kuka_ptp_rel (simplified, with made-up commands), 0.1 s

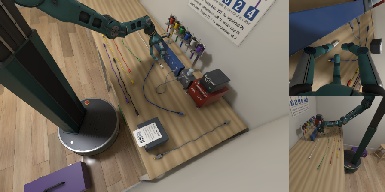R joints -50 44 41 -33 -59 160, 546 320 817, 44 -59 -68, -49 -79 38, 30, tips 0 -23 153, 20 12 153, -20 12 152. Torso joints 644. Base. Camera 441 -419 1432, 3 55 -84, 99 9 9

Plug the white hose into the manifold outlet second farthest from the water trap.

PTP_REL {A1 0.03, A2 0.14, A3 -0.38, A4 -0.07, A5 0.21, A6 0.12}
GRIP(30.4)
